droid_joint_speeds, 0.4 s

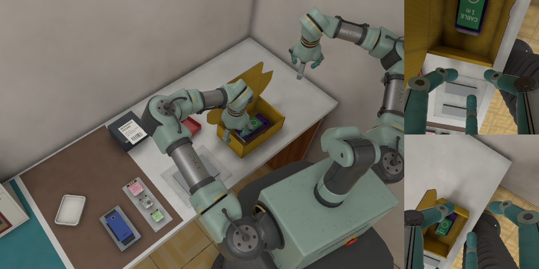R joints 111 51 -95 100 -133 128 -9, 509 -335 286, 11 -18 -98, -98 -20 -7, 61, tips 0 -38 147, 34 19 147, -34 19 147. L joints 106 11 -109 104 -104 80 -58, 446 -21 149, 4 -6 -100, -56 -83 2, 47, tips 0 30 147, 28 -16 147, -28 -16 147. Torso joints 408. Base. Camera -135 411 1195, 50 -26 -83, -45 -89 0

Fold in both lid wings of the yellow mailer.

[-0.20, -0.04, 0.14, -0.38, 0.36, -0.38, -0.75, 0.76, 0.000, 0.018, -0.002, -0.017, -0.009, -0.002, 0.017, -0.009, -0.002, 0.12, 0.23, 0.09, 0.02, 0.13, -0.08, -0.76, 0.83, 0.000, -0.013, -0.001, -0.013, 0.007, 0.000, 0.011, 0.007, 0.000, 0.000, 0.000, 0.000, 0.000]
